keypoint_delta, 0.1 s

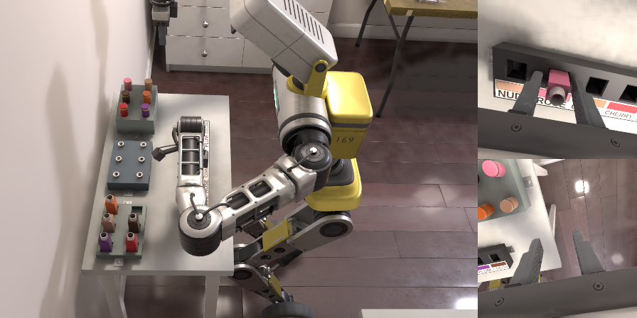R -160 949 1277, 0 100 0, -3 0 100, 40. L -48 1097 836, 0 100 0, -3 0 100, 40. Base. Camera 1153, 6 76 64, 100 -8 0

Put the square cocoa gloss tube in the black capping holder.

R500500500500500500500500500 L500497500 B500500500
